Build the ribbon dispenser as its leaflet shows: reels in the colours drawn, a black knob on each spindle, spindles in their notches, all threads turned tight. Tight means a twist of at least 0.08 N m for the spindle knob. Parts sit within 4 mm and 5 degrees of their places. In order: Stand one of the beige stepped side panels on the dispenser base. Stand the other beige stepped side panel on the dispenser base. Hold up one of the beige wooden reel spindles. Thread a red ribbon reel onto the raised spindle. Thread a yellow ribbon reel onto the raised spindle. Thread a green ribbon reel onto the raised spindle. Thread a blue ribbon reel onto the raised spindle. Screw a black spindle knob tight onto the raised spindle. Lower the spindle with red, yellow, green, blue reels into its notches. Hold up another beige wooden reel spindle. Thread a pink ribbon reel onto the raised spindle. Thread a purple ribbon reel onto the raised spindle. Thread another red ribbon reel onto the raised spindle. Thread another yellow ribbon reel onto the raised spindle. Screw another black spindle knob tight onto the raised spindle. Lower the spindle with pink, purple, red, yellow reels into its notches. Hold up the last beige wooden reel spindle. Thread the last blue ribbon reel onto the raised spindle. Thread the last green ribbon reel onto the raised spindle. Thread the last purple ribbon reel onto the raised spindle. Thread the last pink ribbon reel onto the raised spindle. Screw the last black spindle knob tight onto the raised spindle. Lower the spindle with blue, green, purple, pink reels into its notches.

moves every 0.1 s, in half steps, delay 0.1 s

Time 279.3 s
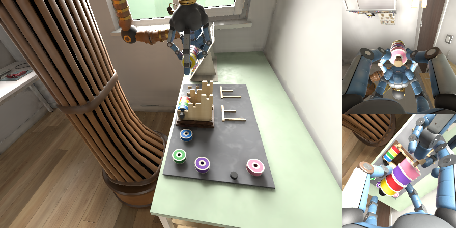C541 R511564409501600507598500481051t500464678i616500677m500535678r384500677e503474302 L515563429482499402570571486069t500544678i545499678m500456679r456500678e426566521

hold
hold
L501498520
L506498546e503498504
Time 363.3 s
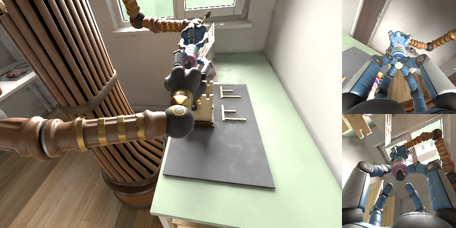C541 R508565389518497598463407504060t500460679i540500678m500540678r460500679e395544303 L515563429482503402482402501016t500517679i518500679m500482679r483500678e438553551

R492502503504502499500t500505500i496500500m500495500r505500500e497494496
R490504503508504499500t500511500i490500500m500490500r511500500e497492492
R492504501508504499500t500512500i489500500m500489500r511500500e497494492
R494504501506504499500t500505500i490500500m500494500r505500500e497496496
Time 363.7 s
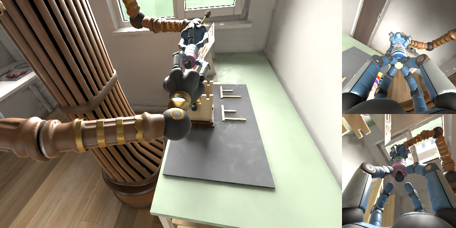C541 R507566389520493598462407501043t500470679i533500679m500532679r468500679e394542302 L515563429482503402482402501016t500517679i518500679m500482679r483500678e438553551

Rt500503500i495500500m500495500r505500500
Ri499500499m500498499r502500499
Rt500505498i496500497m500494497r507500497 Lt500484490
Rt500501500i499500500m500499500r501500500 Lr522502487
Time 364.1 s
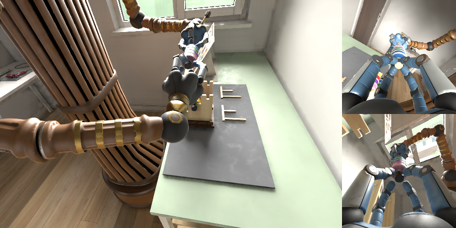C541 R507566389522491597462407500034t500473678i527500677m500527678r473500678e394542302 L515563429482503402482402501016t500517679i518500679m500482679r483500678e438553551

Rt500503499i495500499m500496499r504500499
Rt500503501i499500502m500499502r501500502
Ri498500501m500498501r503500501
Rt500503501i498500501m500498501r503500501
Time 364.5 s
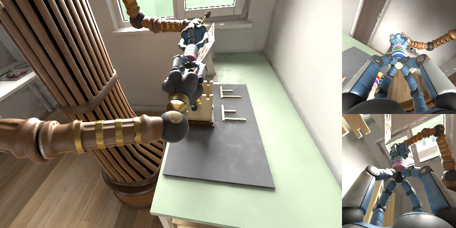C541 R507566389522491597462407500028t500477679i525500678m500525679r476500679e394542302 L515563429482503402482402501016t500517678i518500679m500482679r483500679e438553551

Rt500504500i496500500m500496500r505500500
Rt500505500i496500500m500495500r505500500
Rt500505500i496500500m500495500r505500500
Rt500501500i500501500m500499500r501500500
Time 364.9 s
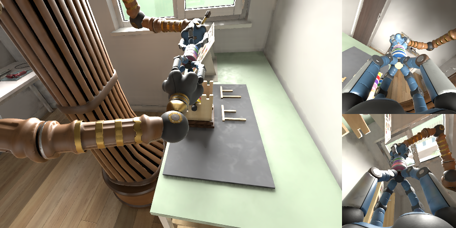C541 R507566389522491597462407500023t500480680i522500679m500523680r479500680e394542302 L515563429482503402482402501016t500517678i518500679m500482679r483500679e438553551

Rt500503498i495500498m500494497r506500497
Rt500507496i491500495m500490494r510500494
R498498502t500507496
R500494502496498501500e512490482
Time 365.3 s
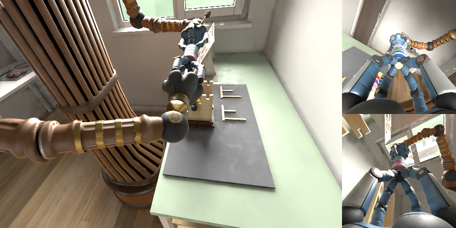C541 R507566389522491597462407500021t500481679i521500678m500522679r480500679e394542302 L515563429482503402482402501016t500517678i518500679m500482679r483500679e438553551

R504488501492496501500e524476465
R504486499492494501500e529470460
R504486499492494501500e528472464
Re518484480
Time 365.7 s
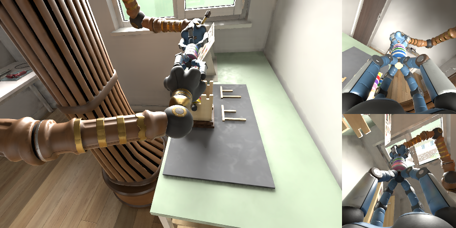C541 R508564389518497598463407504021t500481679i521500678m500522679r480500679e399536294 L515563429482502402482402501016t500517678i517499679m500482679r482500679e438553551

hold
Li476501484m500521487
R498498502
hold
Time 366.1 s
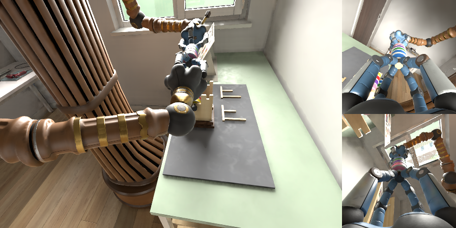C541 R508564389517498598463407504021t500481679i521500678m500522679r480500679e400535293 L515563429482502402482402501016t500517678i517499679m500482679r482500679e438553551

hold
R498498500507500539500
R498498500515498581500e530456454
R496498501516498593500
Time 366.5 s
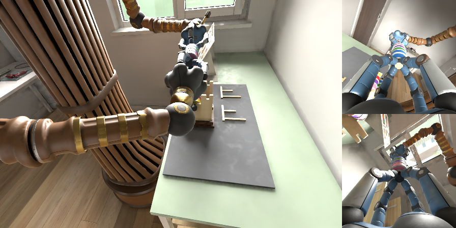C541 R508564389518498598493400499021t500481679i521499678m501522679r481500679e403531288 L515563429482502402482402501016t500517678i517499678m500482679r482500679e438553551

R498500500516498589500 L498500502
R498498502515498583500e523476479
R498498502514498577500e507494495
R496498503513498571500e507494495 L496498503
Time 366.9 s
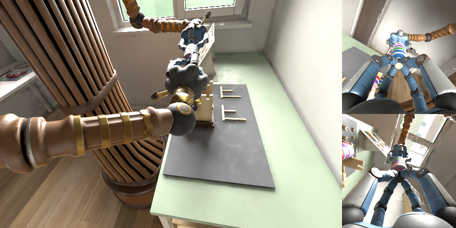C541 R508564389517498598554417489021t500481679i521499678m501522679r480500679e407525283 L515563429482502402482402501016t500517678i517499678m500482679r482500679e438553551

R496498501511498567500e505496495
R498498500510498561500i492502496r508499496e500502502
R500498500511500555500e500502502
R498500502508500547500e504498499 Li476502485m501521487r523501486
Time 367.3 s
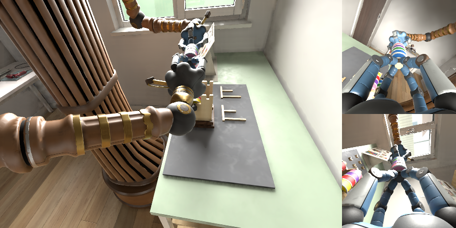C541 R508564389517498598587453484021t500481679i521500678m500522679r480500679e408524282 L515563429482502402482402501016t500517678i517499678m499482679r482500679e438553551

R498500502507500539500e498504502
R498498500506500531500
R498498500505500522500
R498498500501500510500
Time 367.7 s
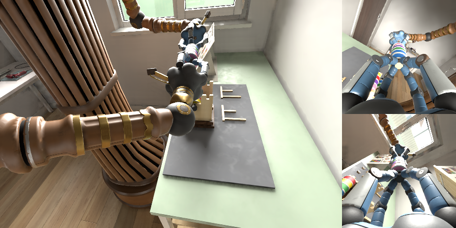C541 R508564389518498598596476482021t500481679i521500678m500522679r480500679e408524282 L515563429482502402482402501016t500517678i517500678m500482679r482500679e438553551

hold
R498498502500500500500
hold
R498498502500500502500e499508506
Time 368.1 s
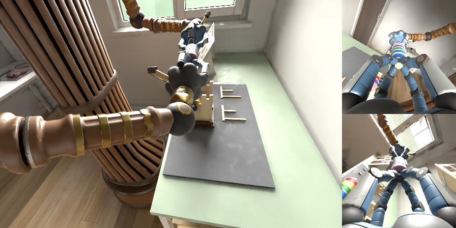C541 R508564389518498598596478482021t500481679i521500678m500522679r480500679e408523281 L515563429482502402482402501016t500517678i517500678m500482679r482500679e438553551

R498498500504500516500e491514511
R498498500506500529500e497508506
R496498501506498533500
R496498503506498529500e506498497
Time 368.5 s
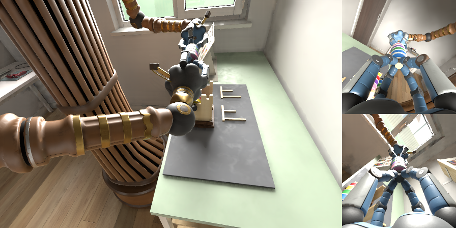C541 R508564389517498598598496483021t500481679i521500678m500522679r480500679e408524282 L515563429483502402482402501016t500517678i517500678m500482679r482500679e438553551

R498500502503500522500e497506504 Lt499485491i477502486r523500486
R498498500502500514500m498491496
R498498500501500508500
Re499506504
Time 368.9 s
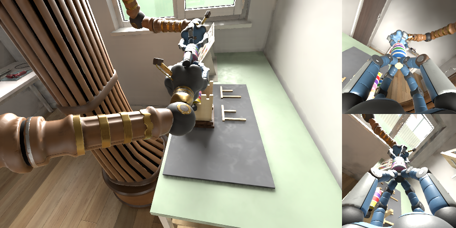C541 R508564389517498598598509483021t500481679i521500678m500522679r480500679e408524282 L515563429482502402482402501016t500517678i517500678m500482679r482500679e438553551

hold
hold
R496498503504500512500 L498498502493500459500e494508485
R496498503505500524500e506496497 L498498502485502417500
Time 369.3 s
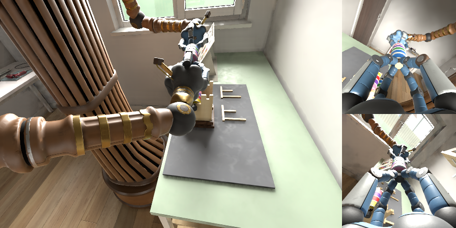C541 R508564389517498598598513483021t500481679i521500678m499522679r480500679e407525283 L515563429483502402470405503016t500517678i517500678m500482679r482500679e437554550

R498498502506500529500e500504502 L498500502483502403500
R498498500506500529500 L498500500483502403500
R498498500506498528500e504498499 L498498500483504403500e487518463
R498498502504498528500e499504504 L498498500483504403500
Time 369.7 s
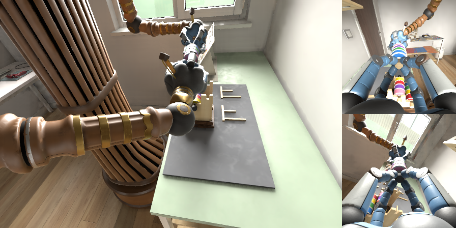C541 R508564389517498598593535485021t500481679i521500678m499522679r480500679e408524282 L515563429483502401414451514016t500517678i517500678m500482678r482500679e433558542

R498498502504500530500i492500496m500491496 L498500502483502403500
R498498502506500528500e502500498 L496500503484502405500e490514471
R496498503506500528500e499506504 L496498503484504407500
R498498502506500528500e497508506 L498498502484502407500
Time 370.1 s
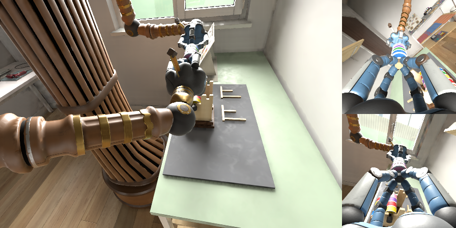C541 R508564389517498598583555486021t500481679i521500678m500522679r480500679e407525283 L515563429483502402404523517016t500517678i517500678m500482678r482500679e430561535

R498498502506500528500 L498498502484502407500
R498500500504500528500e504498499 L498498500484502407500e497508476
R498500500504498528500e499506504 L498498500484502407500
R498498502505498526500 L498498502486502407500
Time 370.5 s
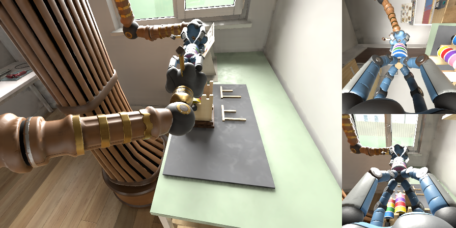C541 R508564389517498599569572489021t500481679i521500678m500522679r480500679e407525283 L515563428483502401443582511016t500517678i517500679m500482678r482500679e428563531

R498498502505500526500 L498498502486502407500e497508480
R498498502504500528500e507490493 L498498502484502407500
R498498502506500528500e502500500 L496500503484504407500
R498498502506500528500e497506504 L496500503484504407500
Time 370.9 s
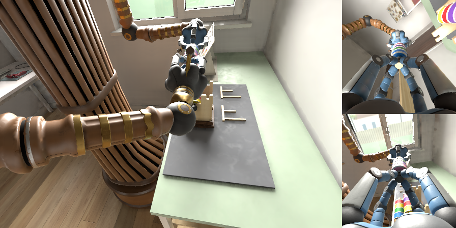C541 R508564389517498598552585493021t500481679i521500678m500522679r480500679e408524282 L515563429483502402511599500016t500517678i517500679m500482678r482500679e427564527

R498498502506500528500 L498498502484502407500
R498498502504500528500e504498499 L498498502484502407500
R498500502504500528500r507499497e499504504 L498498502487502433500
R498498502506500529500 L498498502494502471500
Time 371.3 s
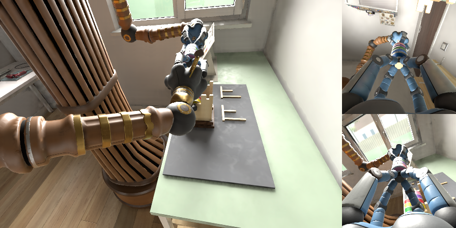C541 R508564389517498598533594496021t500481679i521500678m500522679r480500679e408524282 L515563429483502402568573489016t500517678i517500679m500482678r482500679e426565523

R496498503506500531500e504500499
R498498502506500531500e497506504
R498498502503500522500e497508506 L496500502t499484490m502521487
R498498502501500510500 Lt499484490
